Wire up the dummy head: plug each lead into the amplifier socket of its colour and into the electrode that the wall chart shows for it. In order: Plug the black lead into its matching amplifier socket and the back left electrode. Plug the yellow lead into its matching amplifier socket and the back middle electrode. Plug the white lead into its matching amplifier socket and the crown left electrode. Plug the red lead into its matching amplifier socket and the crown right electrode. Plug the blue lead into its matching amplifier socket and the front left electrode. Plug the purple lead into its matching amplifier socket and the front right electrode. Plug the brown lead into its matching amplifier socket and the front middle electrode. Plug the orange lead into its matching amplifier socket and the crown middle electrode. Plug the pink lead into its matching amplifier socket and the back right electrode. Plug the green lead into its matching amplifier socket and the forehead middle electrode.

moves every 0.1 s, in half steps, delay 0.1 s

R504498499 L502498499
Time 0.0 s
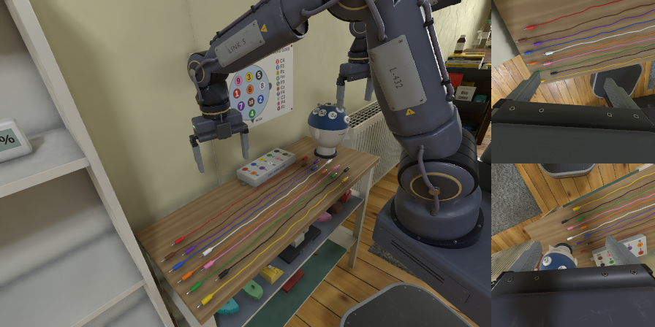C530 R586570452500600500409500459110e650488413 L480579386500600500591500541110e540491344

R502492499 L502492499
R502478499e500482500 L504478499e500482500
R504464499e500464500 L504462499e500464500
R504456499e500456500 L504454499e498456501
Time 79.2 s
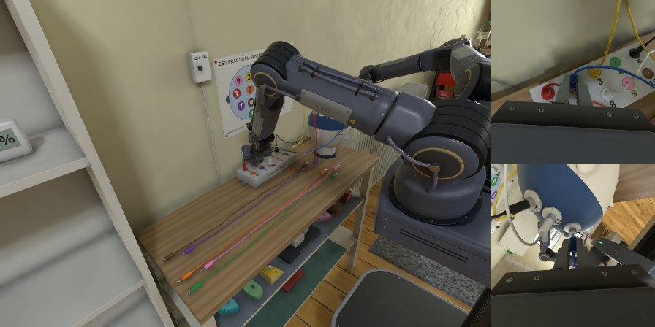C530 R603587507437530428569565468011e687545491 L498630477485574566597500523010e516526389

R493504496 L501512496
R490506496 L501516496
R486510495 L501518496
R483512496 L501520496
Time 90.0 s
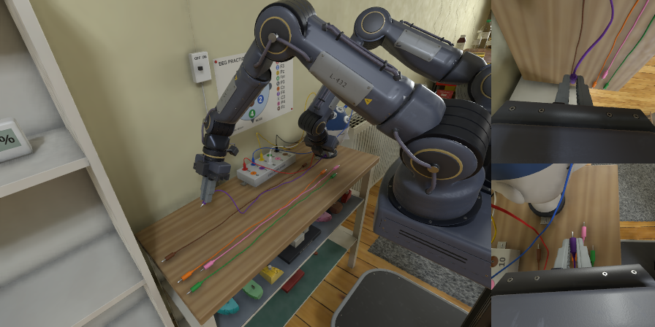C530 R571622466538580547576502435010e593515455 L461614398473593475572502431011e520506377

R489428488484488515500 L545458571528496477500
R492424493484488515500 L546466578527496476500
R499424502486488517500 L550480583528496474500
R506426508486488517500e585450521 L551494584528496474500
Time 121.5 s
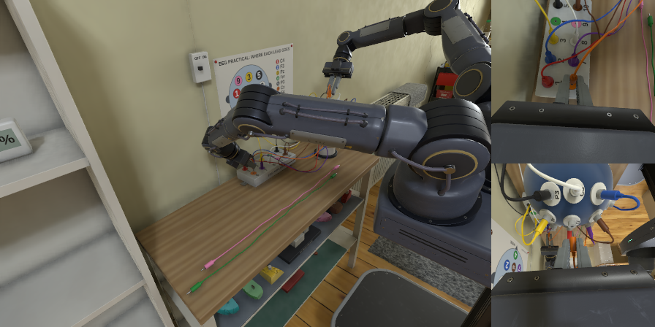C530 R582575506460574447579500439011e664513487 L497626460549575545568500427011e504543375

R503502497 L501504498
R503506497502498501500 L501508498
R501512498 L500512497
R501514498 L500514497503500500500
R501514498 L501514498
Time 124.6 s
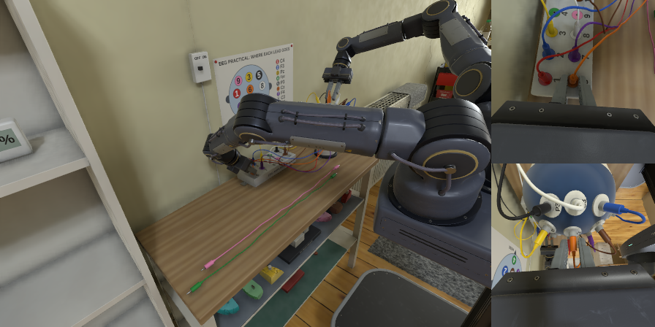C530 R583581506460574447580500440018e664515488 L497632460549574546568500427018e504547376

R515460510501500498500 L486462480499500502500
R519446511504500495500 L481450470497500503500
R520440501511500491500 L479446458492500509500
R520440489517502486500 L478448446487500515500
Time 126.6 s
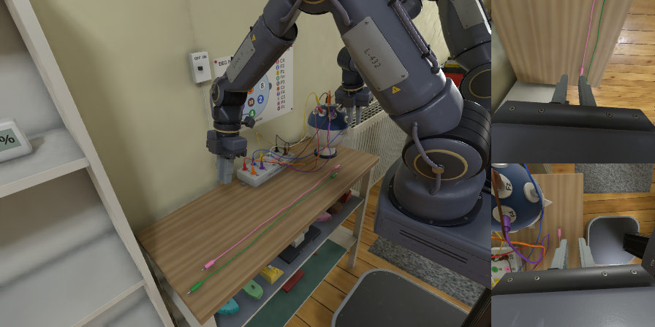C530 R592592460524595520572496431018e638488464 L477595387480596482568500427018e531487355

R486590485525504477500 L484564454475500526500
R483590496527504478500 L487576457475500526500
R480590504527504478500 L489582458476500527500
R478586510524502479500 L489582458476500527500
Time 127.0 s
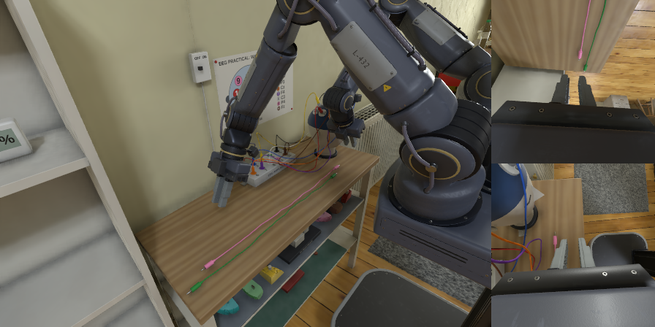C530 R589612457541583537570498428018e609504463 L473608377462585464568500427018e528493368

R476574516521502482500 L489576464477500523500
R473564519517502486500e439588479 L491574465480500520500
R472548523511500491500 L491564471488500514500
R472536526 L492554479495500509500e492566543
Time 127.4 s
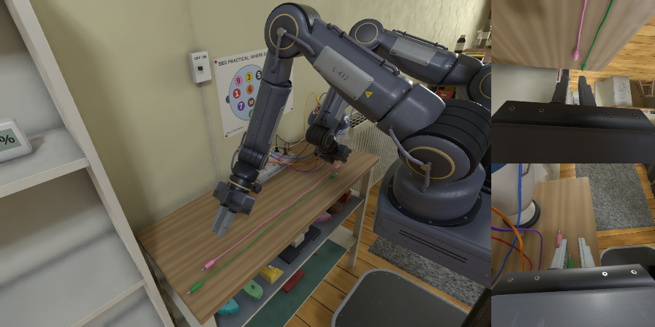C530 R583629460553569549568500427018e590525456 L470625369449571451568499427018e525510389

R477520523 L495538488
R486510517500500500500 L498524493
R493502508 L501508496500500500500
L503502497
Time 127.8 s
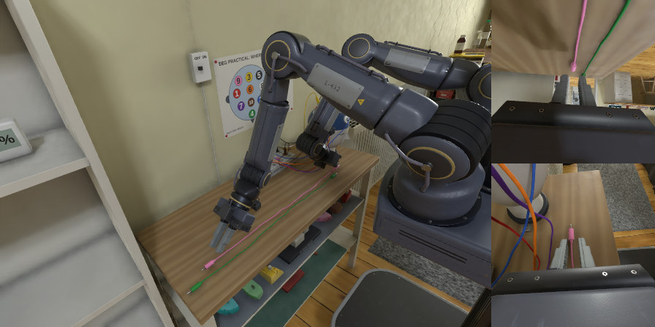C530 R578635465555567550568499426018e587532456 L468635366446567449568500427018e523520395

hold
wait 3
R504500501 L502498501
hold
hold
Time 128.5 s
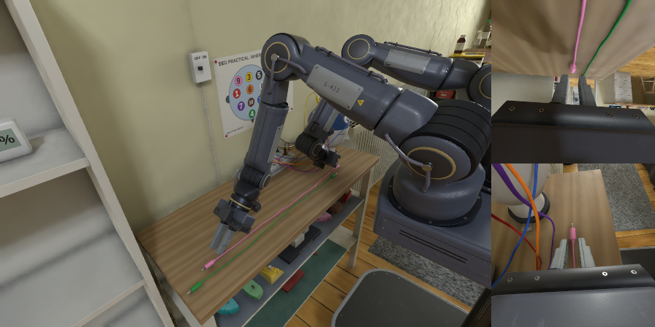C530 R578635465555567550568499427018e587532456 L468635366446567449568500427018e523521395

L503498500
hold
R503500503 L501500498
R512512511502502501500 L497508492499504502500
R523524520502504501500 L489520485499506502500
R529530525 L482528481
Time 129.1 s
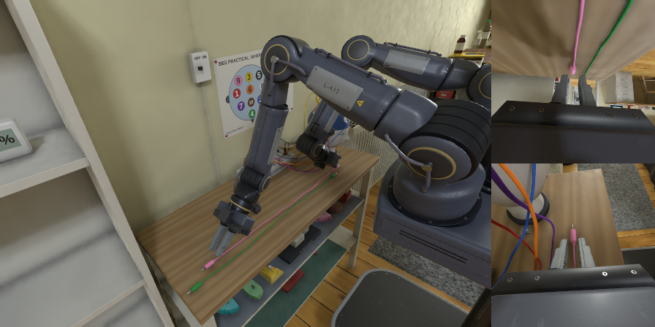C530 R579637467555567550567500426018e587533457 L467637364445567450567500426018e523522396

R528530522 L477528477
R521522516 L485520481
R512510508 L492510491
R506502502
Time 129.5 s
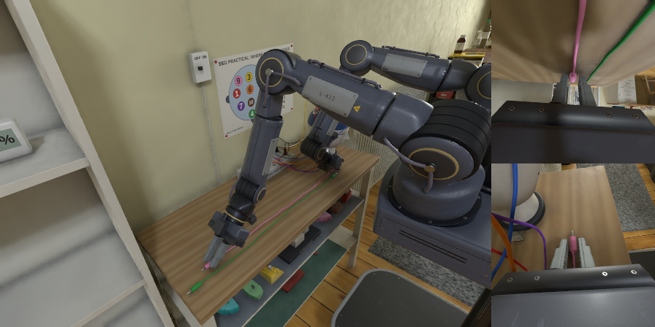C530 R584642471556567550567500425018e588536459 L463642361445567450567500425018e520528395

hold
R502500501500500500482 L502498501502500501482
hold
hold
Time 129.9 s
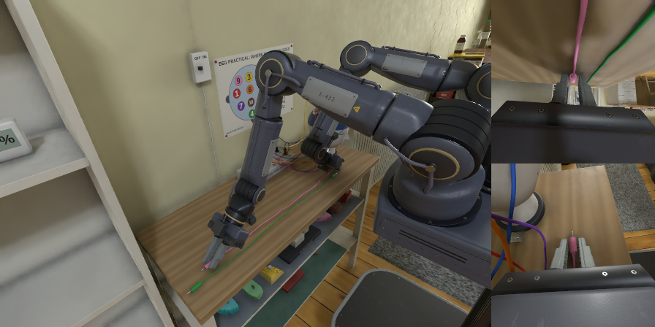C530 R584643471556567550567500425018e588536460 L462643361444567451567500425018e519529395

hold
hold
hold
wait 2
R505492491 L504488501
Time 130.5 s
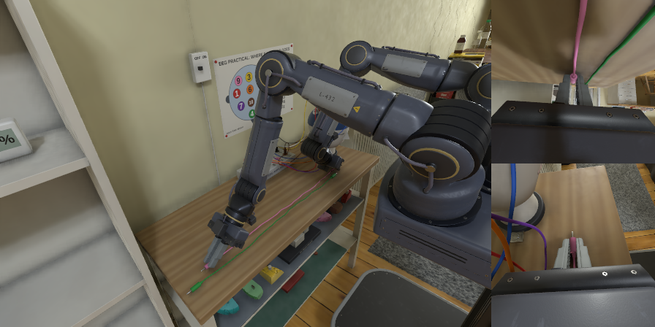C530 R584643471556567550567500425010e588536460 L462643361444567451567500425010e519529395

R509484481500500503500 L509476505
R513470466 L515460516504500495500
R514458457497502503500 L522446527508498494500
R511444454492506506500 L530438542514496491500
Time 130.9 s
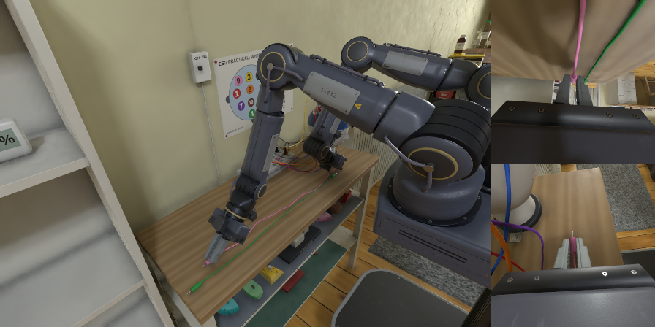C530 R586639468555567550567501425010e588532459 L464638362445568451566500425010e521524394

R506434460489508509500e532440512 L535438554517496486500
R501424466488508514500e544434517 L540436567521496482500
R495420472488510514500 L543438569521494482500
R488410477487510515500 L543438575523494483500
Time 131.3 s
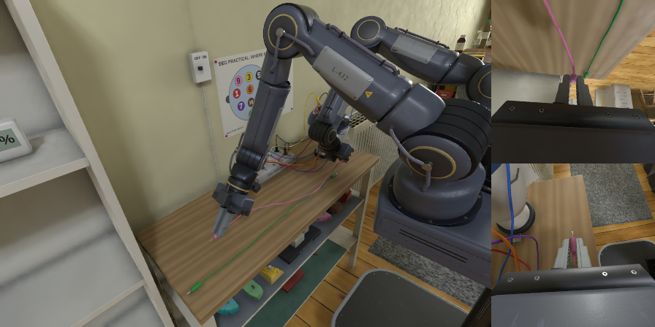C530 R587626459552574543563500423010e595519460 L471625374454579459569503427011e525506385

R486404480486510517500 L545438579524494481500
R486402483484510515500 L547438580524494481500
R483404486485510514500 L545444579523494483500
R481402489487510515500 L545448585523494483500
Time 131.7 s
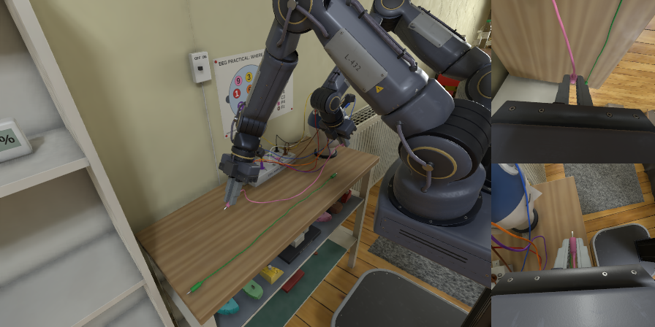C530 R583605454545584531557499418010e609503461 L480611391466590473572506431011e529494373

R482408493487508515500e563460504 L547456586523496480500
R480416504487508515500 L547466592524496481500
R480422517487510515500 L549474596524494481500
R480438535487510515500 L549484596524494481500
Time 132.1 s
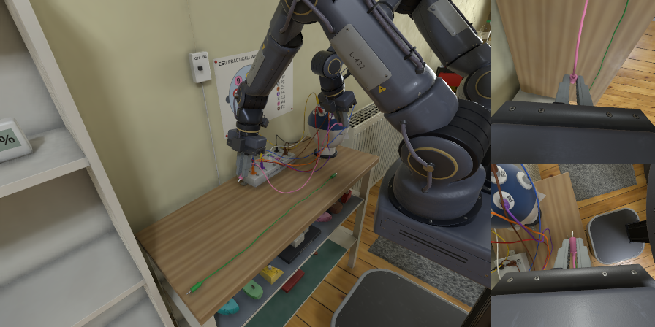C530 R579585453536591519552497415010e623493462 L490602410480597488576508435011e531491368

R479450551488508514500 L549490599524494481500
R479462569489506512500 L551496603526494480500
R479470582491506511500 L551496603527494478500
R478478592491506511500 L551498603528494480500
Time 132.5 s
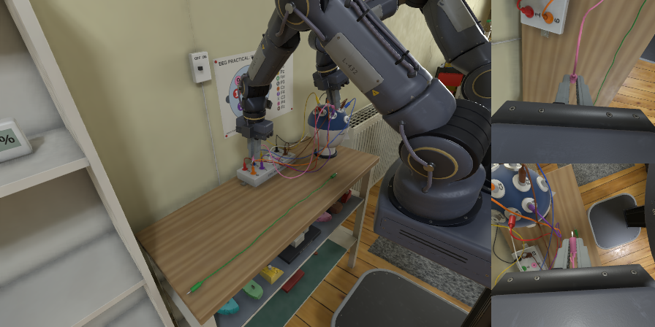C530 R574574463527596508547494412010e631491464 L501599432494600505580508440011e529494371

R478482592492506509500 L551498603527494481500
R478484592494506510500 L549500602527494481500
R476486591494506510500 L546504599528494480500
R478490587492506509500 L545512595528494480500
